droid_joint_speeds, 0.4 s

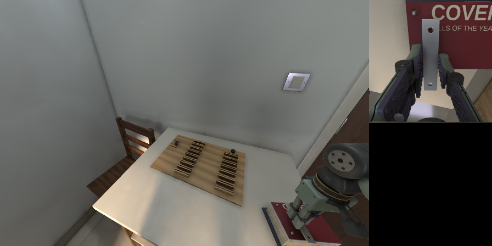R joints 110 102 -73 121 109 -98 6, 489 -292 115, 0 0 -100, 13 -99 0, 19. Torso joints 617. Base. Camera 245 18 552, 85 17 -50, 20 -98 0

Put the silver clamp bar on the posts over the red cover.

[-0.10, -0.01, -0.04, 0.06, -0.01, 0.05, 0.17, 1.00, 0.000, 0.000, 0.000, 0.000]
